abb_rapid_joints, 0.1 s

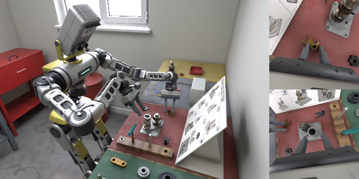R joints 80 22 -77 117 -130 100 82, 453 -26 120, 57 4 -82, 7 -100 0, 47. L joints 50 30 -34 72 -104 86 -56, 558 166 17, 12 -56 -82, -98 -21 0, 32. Torso joints 409. Camera 744 -725 680, -36 79 -50, 91 40 -3
T_ROB_R: MoveAbsJ [79.5,22.1,-77.2,116.7,-130.4,99.6,82.1], vmax, fine, tool0;
T_ROB_R: g_MoveTo 46.8;
T_ROB_L: MoveAbsJ [50.3,29.8,-34.1,72.5,-104.3,86.4,-55.7], vmax, fine, tool0;
T_ROB_L: g_MoveTo 32.0;
Set_torso [408.6];

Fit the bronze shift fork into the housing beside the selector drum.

T_ROB_R: MoveAbsJ [80.9,31.1,-72.8,121.9,-124.5,95.7,72.2], vmax, fine, tool0;
T_ROB_R: g_MoveTo 26.6;
T_ROB_L: MoveAbsJ [50.4,29.8,-34.1,72.6,-104.3,86.5,-55.6], vmax, fine, tool0;
